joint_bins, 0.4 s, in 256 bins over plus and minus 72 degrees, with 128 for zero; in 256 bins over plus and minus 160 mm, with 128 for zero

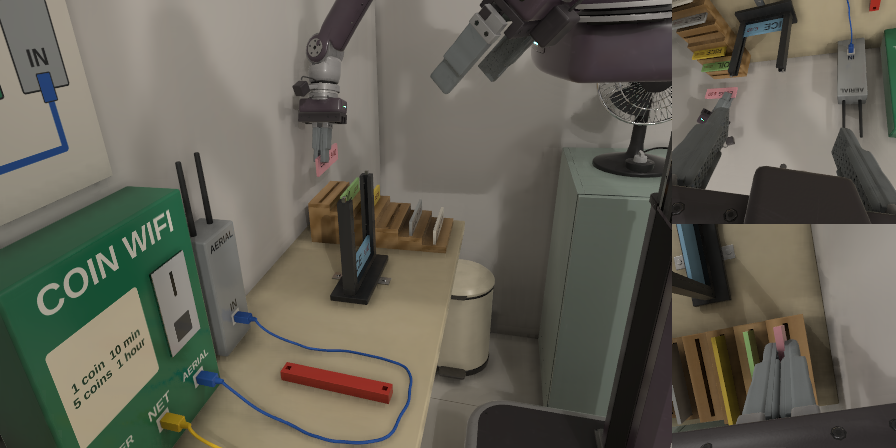R joints -9 77 -2 69 33 37 73, 559 -34 190, 0 34 -94, 100 -1 0, 5. L joints 80 -2 36 136 65 47 12, 234 313 404, 61 -29 -73, 45 89 2, 94. Torso joints 933. Camera 200 915 483, 31 -86 -41, -95 -30 -7

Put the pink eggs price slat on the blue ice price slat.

117 107 131 147 129 124 137 0 128 128 128 128 128 128 128 255 128
